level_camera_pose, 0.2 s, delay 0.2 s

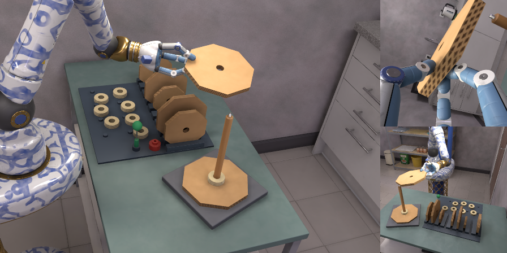R 78 695 1138, 99 4 -14, -2 99 14, 9, tips 0 -20 147, 6 6 144, -8 5 144. Base. Camera 1091, 7 63 77, 99 -11 0
R520674535599504486498599514009t500500500i500500500m500500500 B500500500

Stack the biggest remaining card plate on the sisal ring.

R525683517599493487507600500001t500521489i498486495m501487496
